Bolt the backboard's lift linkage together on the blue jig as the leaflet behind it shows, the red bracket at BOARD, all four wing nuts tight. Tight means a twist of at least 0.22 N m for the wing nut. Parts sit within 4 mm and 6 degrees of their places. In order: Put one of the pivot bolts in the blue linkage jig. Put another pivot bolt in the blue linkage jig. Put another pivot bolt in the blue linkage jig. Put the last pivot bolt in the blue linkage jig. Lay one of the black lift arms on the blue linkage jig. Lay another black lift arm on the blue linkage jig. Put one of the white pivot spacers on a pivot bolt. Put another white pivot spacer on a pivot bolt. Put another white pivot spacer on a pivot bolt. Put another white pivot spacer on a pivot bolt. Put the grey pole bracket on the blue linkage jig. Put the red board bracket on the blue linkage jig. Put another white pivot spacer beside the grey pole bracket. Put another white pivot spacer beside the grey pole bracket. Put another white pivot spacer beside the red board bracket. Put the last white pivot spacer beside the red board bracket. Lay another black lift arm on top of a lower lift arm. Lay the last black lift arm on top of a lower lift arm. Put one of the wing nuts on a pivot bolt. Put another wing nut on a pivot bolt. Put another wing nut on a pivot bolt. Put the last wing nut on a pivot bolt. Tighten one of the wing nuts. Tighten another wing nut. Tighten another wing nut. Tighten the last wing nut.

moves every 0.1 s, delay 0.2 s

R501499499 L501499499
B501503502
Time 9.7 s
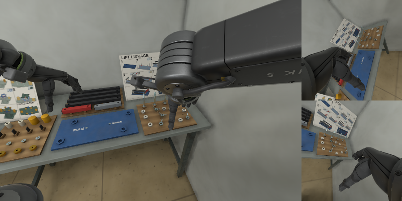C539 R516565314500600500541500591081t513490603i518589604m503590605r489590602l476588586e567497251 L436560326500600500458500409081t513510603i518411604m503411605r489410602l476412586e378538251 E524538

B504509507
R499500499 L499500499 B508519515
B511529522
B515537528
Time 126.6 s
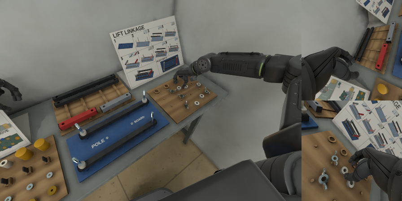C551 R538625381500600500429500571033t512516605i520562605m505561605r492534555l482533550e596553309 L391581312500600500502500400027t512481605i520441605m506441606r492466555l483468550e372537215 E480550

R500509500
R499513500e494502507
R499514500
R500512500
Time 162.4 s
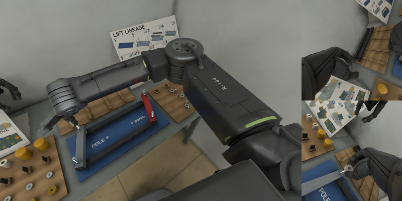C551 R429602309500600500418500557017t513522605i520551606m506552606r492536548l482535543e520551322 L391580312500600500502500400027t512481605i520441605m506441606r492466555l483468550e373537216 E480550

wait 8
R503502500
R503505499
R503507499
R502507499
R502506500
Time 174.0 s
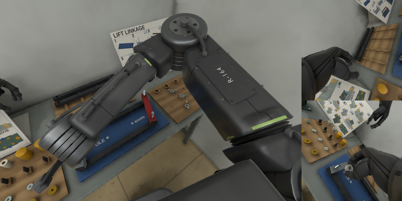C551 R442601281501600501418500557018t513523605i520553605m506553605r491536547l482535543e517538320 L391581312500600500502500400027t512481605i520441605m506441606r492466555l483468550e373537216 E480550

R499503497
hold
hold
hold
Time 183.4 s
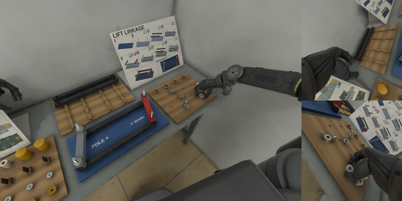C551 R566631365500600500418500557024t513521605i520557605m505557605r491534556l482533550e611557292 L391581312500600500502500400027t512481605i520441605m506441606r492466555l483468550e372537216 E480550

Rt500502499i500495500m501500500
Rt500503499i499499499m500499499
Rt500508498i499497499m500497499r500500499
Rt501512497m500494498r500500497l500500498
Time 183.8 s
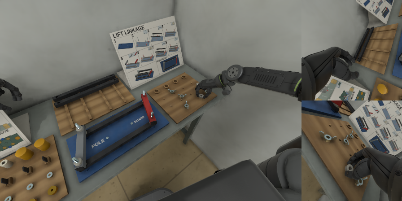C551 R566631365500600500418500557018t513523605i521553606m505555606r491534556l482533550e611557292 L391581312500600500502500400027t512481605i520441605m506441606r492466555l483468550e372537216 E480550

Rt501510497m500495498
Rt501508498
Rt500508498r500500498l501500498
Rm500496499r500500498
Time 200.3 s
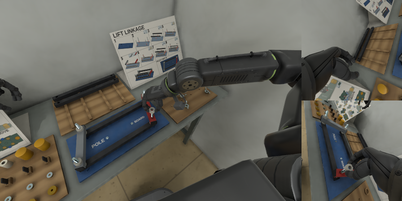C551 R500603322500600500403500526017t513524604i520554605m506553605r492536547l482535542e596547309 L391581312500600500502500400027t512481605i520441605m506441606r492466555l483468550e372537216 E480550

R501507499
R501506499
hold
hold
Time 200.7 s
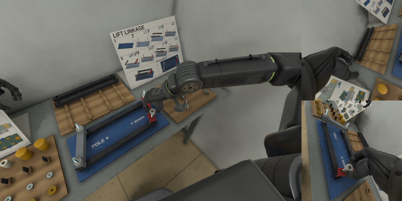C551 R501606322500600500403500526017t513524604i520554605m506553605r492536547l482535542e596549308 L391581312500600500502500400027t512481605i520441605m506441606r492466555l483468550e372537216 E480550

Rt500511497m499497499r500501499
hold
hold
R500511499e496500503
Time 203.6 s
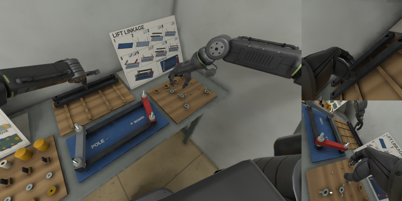C551 R531598353500600499405500532033t513517605i520562605m505562605r492535554l482533549e607550296 L416617371493599510554513417027t512481605i520441605m506441606r492466555l483468550e408547279 E480550

R521519521r500500501
R510514510 L500500498
L500499498500499500500
hold
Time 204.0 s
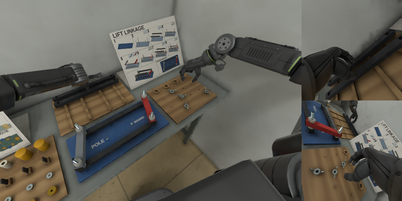C551 R544605366500600499406500535033t513517605i520562605m505562605r492534555l482533550e606551298 L416620371492599512555514418027t512481605i520441605m506441606r492466555l483468550e409550280 E480550

hold
hold
hold
hold
R499499498 L499500498
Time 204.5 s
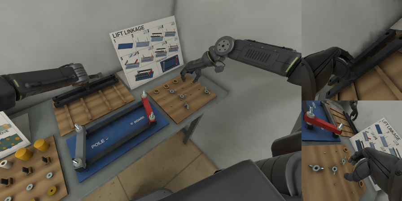C551 R545607367500600500406500535033t513517605i520562605m505562605r492534555l482533550e605552299 L416620371492599512556514418027t512481605i520441605m506441606r492466555l483468550e409550280 E480550

R498499498 L498500498
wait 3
L500506498
L500513497
L500517498
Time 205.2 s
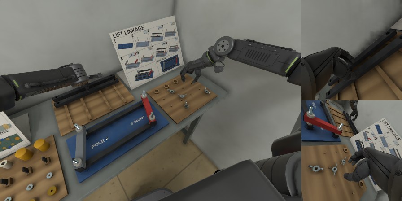C551 R544607367500600500406500535033t513517605i520562605m505562605r492534555l482533550e605552299 L416620371492599512556514418027t512481605i520441605m506441606r492466555l483468550e409550280 E480550

L500517498
L499515498e502515501
Re498497502 L499512498e501515501
L499508499e501513500
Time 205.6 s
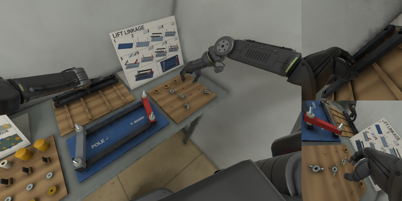C551 R544607367500600500406500535033t513517605i520562605m505562605r492534555l482533550e605552299 L416625371492599511556514418027t512481605i520441605m506441606r492466555l483468550e409553281 E480550

hold
hold
hold
hold
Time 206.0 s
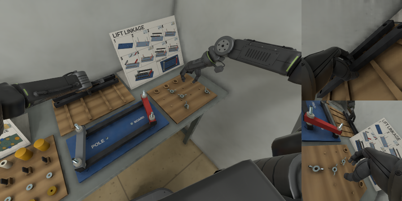C551 R544607367500600500406500535033t513517605i520562605m505562605r492534555l482533550e605551299 L416629371492599511556514418027t512481605i520441605m506441606r492466555l483468550e409557281 E480550

Lt500497500i500503500m500503500
L499500498t500494500i500505500m500506500
Li500505500
Lt500495500i500505500m500506500
Li500506500m499501500
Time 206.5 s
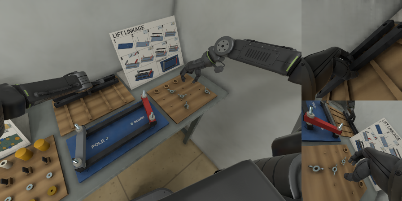C551 R544607367500600500406500535033t513517605i520562605m505562605r492534555l482533550e605551299 L416629371492599512556514418020t512477605i520444605m506445606r492466555l483468550e409557281 E480550

Lt501495498i499503499m499504498
Lt501488496i499505498m499507497r499500498l500500498
Lt502483494i498507497m500509496
Lr500500497
Li499508498l501500498
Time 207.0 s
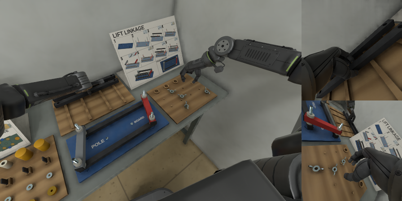C551 R544607367500600500406500535033t513517605i520562605m505562605r492534555l482533550e605551299 L416629370492599511556514418016t512475604i520447605m505447606r492466554l482468549e409557280 E480550

L500499499r500500498
Lr500500498l501500498
L500489498
L501472498t501484495r500500498l500500498
L503453495500500500500
L508440491e490463492
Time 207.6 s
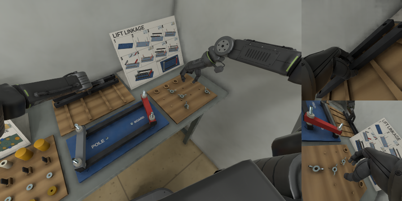C551 R544607367500600500406500535033t513517605i520562605m505562605r492534555l482533550e605551299 L416629370492599511556514418015t513475604i520447605m506447605r492466551l483467546e409557280 E480550

L514436485499500499500r500499498l500499499e491459491
L520437480e493459490
L527442474e494463489
L533448468e497464489
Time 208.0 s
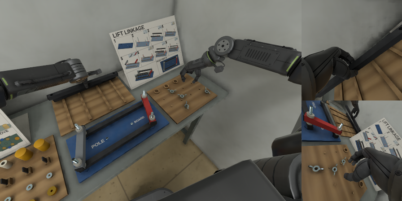C551 R544606367500600500406500535033t513517605i520562605m505562605r492534555l482533550e605551299 L418612368492599512556514418015t512475604i520447605m506447605r492466549l482467545e405546278 E480550

L538456463498499499500r499499499l500499499
L543464459e505466491
L546474456e512463493
L548482454e522458495
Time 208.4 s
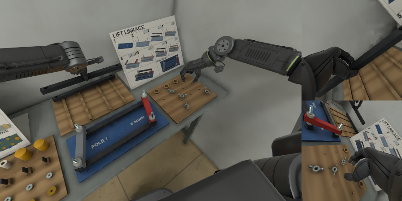C551 R544606367500600500406500535033t513517605i520562605m505562605r492534555l482533550e605551299 L428594359493599511556513418015t512475604i520447605m506447605r492465548l482466544e403533273 E480550

L549493453e530457497
L548503453498499499500e531468501
L544516457e528484507
L537529462e524500513
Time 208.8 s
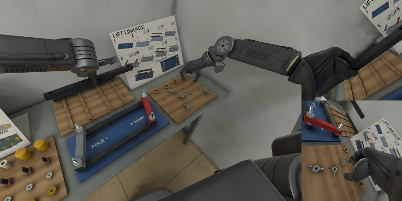C551 R544606367500600500406500535033t513517605i520562605m505562605r492534555l482533550e605551299 L442587346493599511557512419015t512475604i520447605m506447605r491465547l482466543e409519271 E480550

L528535472
L516534482
L507525491
L502514496
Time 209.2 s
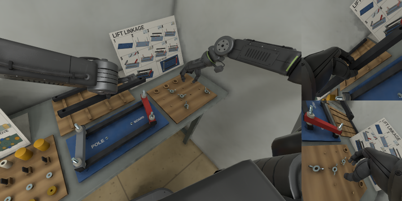C551 R544606367500600500406500535033t513517605i520562605m505562605r492534555l482533550e605551299 L458595332494599509558511419015t512475604i520447605m506447605r491465547l482466543e417516274 E480550

hold
L500500498
hold
hold
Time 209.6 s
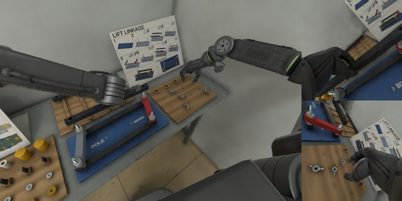C551 R544606367500600500406500535033t513517605i520562605m505562605r492534555l482533550e605551299 L460602330494599509558510419015t512475604i520447605m506447605r491465547l482466543e419520277 E480550

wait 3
L500502499501499499500
L500504499503498498500
L500506499
L499505499
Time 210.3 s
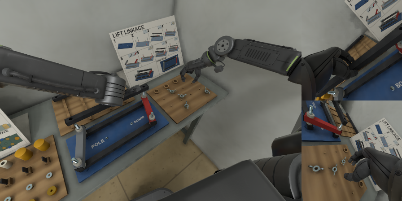C551 R544606367500600500406500535033t513517605i520562605m505562605r492534555l482533550e605551299 L460602330494599509558510419015t512475604i520447605m506447605r491465547l482466543e419520277 E480550

L499505499
L499505498
L499506498
L499506498
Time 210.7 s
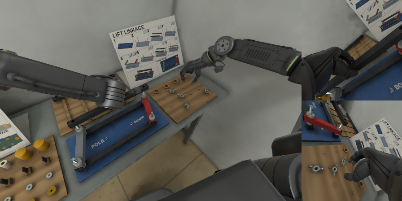C551 R544606367500600500406500535033t513517605i520562605m505562605r492534555l482533550e605551299 L460604330496599511559511420015t512475604i520447605m506447605r491465547l482466543e419522278 E480550

L500504499
L500502499
hold
hold
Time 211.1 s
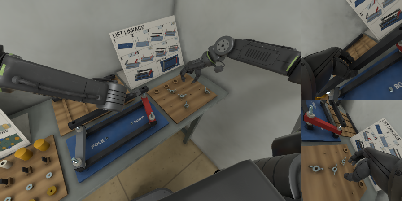C551 R544606367500600500406500535033t513517605i520562605m505562605r492534555l482533550e605551299 L460607330496599511559511420015t512475604i520447605m506447605r491465547l482466543e419523279 E480550

hold
L499505498e503502502
L499511498e503506504
L500514499e504510506
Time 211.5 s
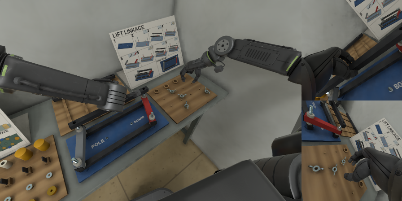C551 R544606367500600500406500535033t513517605i520562605m505562605r492534555l482533550e605551299 L460607330496599511559511420015t512475604i520447605m506447605r491465547l482466543e419524279 E480550

L500512499e503509505
L499507499e502505503
hold
Lt503484495i499508497m499508497r500499499l500499499
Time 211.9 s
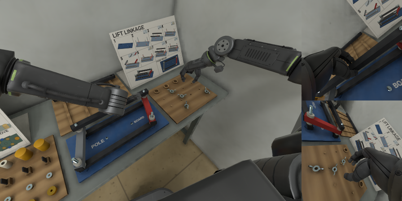C551 R544606367500600500406500535033t513517605i520562605m505562605r492534555l482533550e605551299 L460611330496599511559511420015t512475604i520447605m506447605r491465547l482466543e420526280 E480550

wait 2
Lt501492498i499504499m500504499
Lt499500500i500500501m501500500r500501501l500501501
L500498499t500501500i500499500m500499500
L500494499t500501500i500498500m500498500
L499480499t500502500m500498500
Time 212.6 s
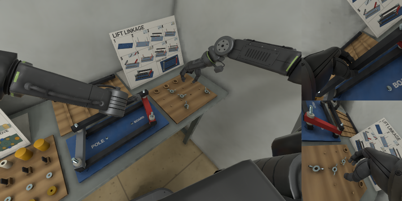C551 R544606367500600500406500535033t513517605i520562605m505562605r492534555l482533550e605551299 L460612330496599511559511420017t512476604i520447606m506446606r491464547l482465542e420526281 E480550

L496466502t500502500i500497500m500497500
L482466516t500504500i500496500m500496500r500500501l501501502e487483486
L466476532500501501500r500502503l501501503e483492488
L453489544r500501505e481504492
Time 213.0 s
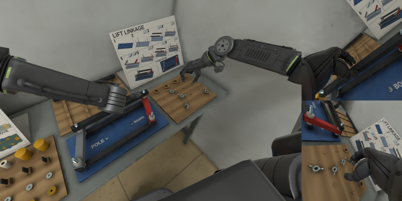C551 R544607367500600500406500535033t513517605i520562605m505562605r492534555l482533550e605551299 L459607330496599511559511420021t512478605i520444606m506444606r491465548l481466543e419523279 E480550

L448498550l501502503
L446505551501501501500r500500502l500501504e479528501
L446509551501501501500r500500502l500500503
L446512550501502502500t501500500e485540506
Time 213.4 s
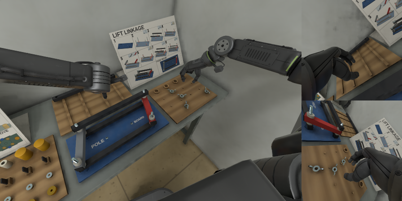C551 R544606367500600500406500535033t513517605i520562605m505562605r492534555l482533550e605551299 L447601343495599510558511420027t512481604i520441606m506441606r491466552l482467547e413523276 E480550

L446515549r500500502e493541509
L447519549r500500502
L448523548502501501500
L454526543502501502500e514548514
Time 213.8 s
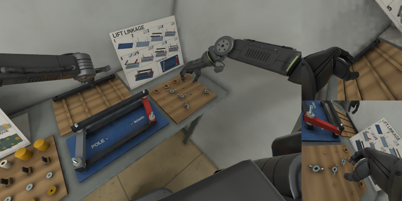C551 R544606367500600500406500535033t513517605i520562605m505562605r492534555l482533550e605551299 L429605361494599510557511419028t513481604i520441606m506441606r492466554l482467549e408534277 E480550

L461529535
L473529523
L484526512
L493517504
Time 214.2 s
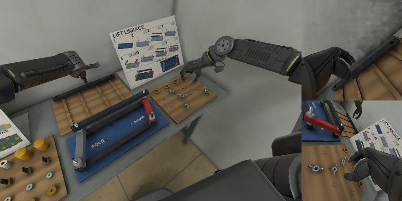C551 R544606367500600500406500535033t513517605i520562605m505562605r492534555l482533550e605551299 L413613377493599510556512418028t513481605i520441606m506441606r492466555l482467550e412549282 E480550

hold
L500503499
hold
hold
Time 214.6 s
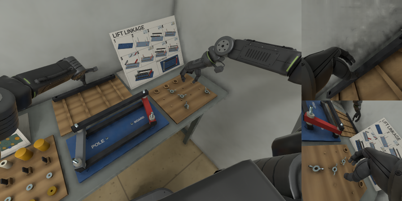C551 R544607367500600500406500535033t513517605i520562605m505562605r492534555l482533550e605551299 L409620380493599511556513418028t513481605i520441606m506441606r492466555l482467550e415557283 E480550

hold
L500507498
L501514498
L501518498
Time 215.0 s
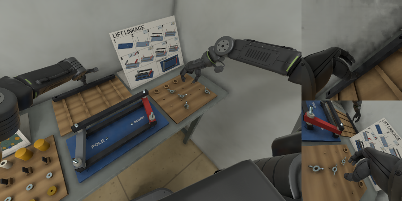C551 R544607367500600500406500535033t513517605i520562605m505562605r492534555l482533550e605551299 L409620380492599511556514418028t513481605i520441606m506441606r492466555l482467550e415557284 E480550

L500518498
L499515498
L500512498
L500507498
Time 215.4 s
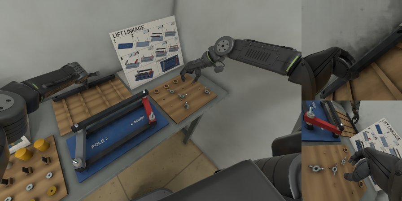C551 R544607367500600500406500535033t513517605i520562605m505562605r492534555l482533550e605551299 L410626380492599511556514418028t513481605i520441606m506441606r492466555l482467550e417561284 E480550

hold
hold
hold
hold
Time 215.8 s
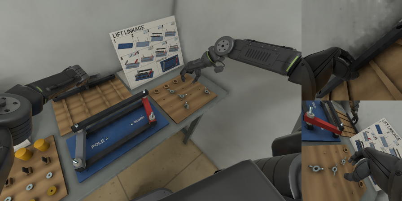C551 R544607367500600500406500535033t513517605i520562605m505562605r492534555l482533550e605551299 L410629380492599511556514418028t513481605i520441606m506441606r492466555l482467550e418563284 E480550

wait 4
Lt500495500i500506500m500506500
L500500497
Lt500495500i500506500m500506500
Lt500496500i500502499m499502499
Lt500498500
Lt500495498i499505498m499504498
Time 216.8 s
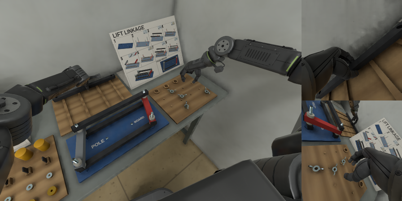C551 R544607367500600500406500535033t513517605i520562605m505562605r492534555l482533550e605551299 L410629380492599511556514418019t513477605i520445606m506445606r492466555l482467550e418563284 E480550

Lt501489496i499508498m500508497r500500498l500500498
Lt501485495i499510498m500510497l501500498
Li499509498r500500497
Lt501485495l501499498
Lm499507497r500500498
Lr500500498l500500498
L501490496
L504475493m500507497r500500498l500500498
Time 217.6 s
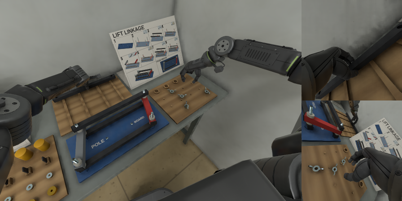C551 R544607367500600500406500535033t513517605i520562605m505562605r492534555l482533550e605551299 L410629380492599511556514418015t513476604i520448605m505448605r492466552l482466547e418563284 E480550

L510462484500500500500
L519456471r500500498l500499498
L527459460499500499500
L533464454
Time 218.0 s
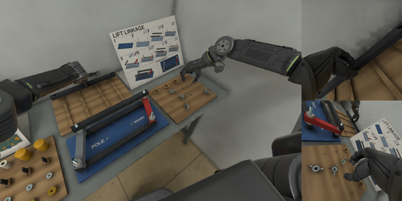C551 R544607367500600500406500535033t513517605i520562605m505562605r492534555l482533550e605551298 L412622377492599511556514418015t513476604i520448605m505448605r492466550l482466545e414558283 E480550

L536470451r500499499l500499499
L537475449
L537478448e490474488
L537481447498499499500e494475490
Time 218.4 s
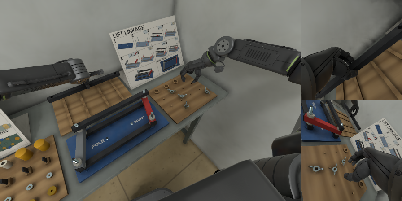C551 R544607367500600500406500535033t513517605i520562605m505562605r492534555l482533550e605551299 L423610363493599512556514418015t513476604i520448605m505448605r492466548l482465543e403545277 E480550

L538483447r500499499e501471493
L538484447e510463496
L539485447e521454498
L538487446498500500500e528450498
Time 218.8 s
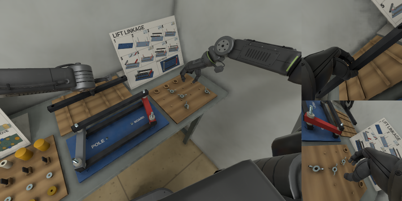C551 R544606367500600500406500535033t513517605i520562605m505562605r492534555l482533550e605551299 L436604345493599511556513418015t513476604i520448605m505448605r492465548l482465543e400537272 E480550

L538489445e533453498
L538490445e534459499
L538491446498499499500e533468500
L538493446e538469500
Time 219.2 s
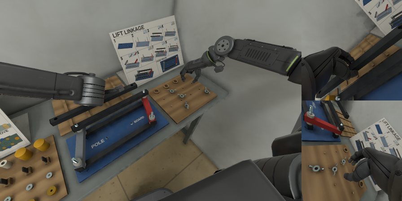C551 R544606367500600500406500535033t513517605i520562605m505562605r492534555l482533550e605551299 L449600328494599510556512418015t513476604i520448605m505448605r492465547l482465543e408521271 E480550

L538495447e546469500
L536498449498500500500e552470499
L530503456e548478500
L521509468e533495505
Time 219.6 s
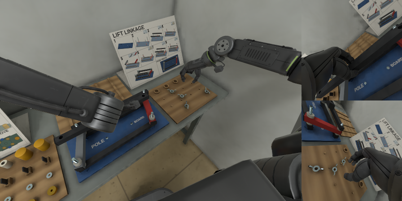C551 R544606367500600500406500535033t513517605i520562605m505562605r492534555l482533550e605551299 L462598310495599510557511418015t513476604i520448605m505448605r492465547l482465543e420510271 E480550

L512511481e516506509
hold
hold
hold
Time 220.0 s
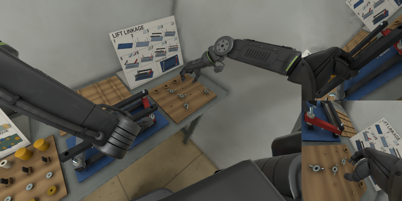C551 R544606367500600500406500535033t513517605i520562605m505562605r492534555l482533550e605551299 L469601300494599508557510418015t513476604i520448605m505448605r492465547l482465543e433506273 E480550

hold
L500499498
hold
hold
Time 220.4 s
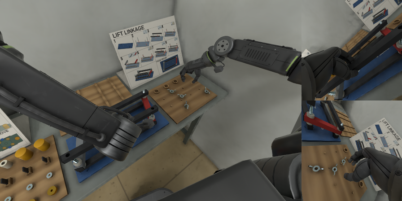C551 R544607367500600500406500535033t513517605i520562605m505562605r492534555l482533550e605551299 L469602300494600508557510418015t513476604i520448605m505448605r492465547l482465543e433507274 E480550

hold
hold
L499499499
hold
hold
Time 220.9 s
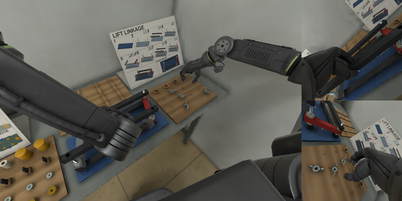C551 R544607367500600500406500535033t513517605i520562605m505562605r492534555l482533550e605551299 L469602300494600508557510418015t513476604i520448605m505448605r492465547l482465543e433507274 E480550

L499503500502498501500e502507505
L500506500503498502500e504512509
L500507500503498502500e502515511
L500505499e498514509
L499505499
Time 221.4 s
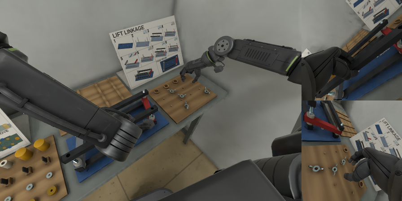C551 R544606367500600500406500535033t513517605i520562605m505562605r492534555l482533550e605551299 L469603300493599509558511419015t513476604i520448605m505448605r492465547l482465543e434508275 E480550

L499505498
L499506499
L500506499
L500505499
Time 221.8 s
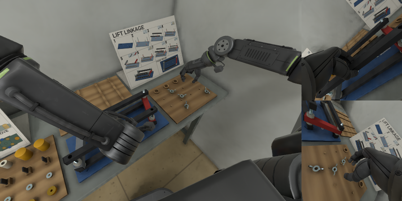C551 R544606367500600500406500535033t513517605i520562605m505562605r492534555l482533550e605551299 L469605300492599511558513420015t513476604i520448605m505448605r492465547l482465543e433512277 E480550

hold
hold
hold
L499505498
